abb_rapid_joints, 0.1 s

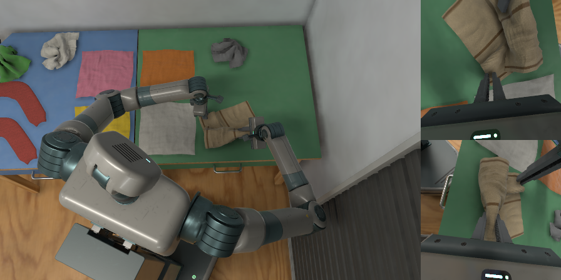R joints 31 39 -53 99 63 -64 -83, 555 -146 848, 13 47 -87, 80 47 37, 22. L joints 41 17 -61 90 44 -91 -15, 567 38 843, 3 -10 -99, -95 -30 0, 10. Torso joints 876. Base. Camera -28 -256 2357, 31 14 -94, 42 -91 1
T_ROB_R: MoveAbsJ [31.0,39.3,-53.2,99.5,62.9,-63.7,-82.7], vmax, fine, tool0;
T_ROB_R: g_MoveTo 22.4;
T_ROB_L: MoveAbsJ [40.7,16.9,-61.0,90.0,44.5,-91.0,-14.8], vmax, fine, tool0;
T_ROB_L: g_MoveTo 9.6;
Set_torso [876.1];
Set_base [0.0,0.0,0.0];

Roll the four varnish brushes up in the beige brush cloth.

T_ROB_R: MoveAbsJ [31.0,39.3,-53.3,99.3,62.9,-63.7,-82.7], vmax, fine, tool0;
T_ROB_R: g_MoveTo 18.0;
T_ROB_L: MoveAbsJ [40.4,17.8,-60.0,92.9,44.7,-91.3,-13.1], vmax, fine, tool0;
T_ROB_L: g_MoveTo 24.6;
Set_base [0.1,-0.1,0.0];
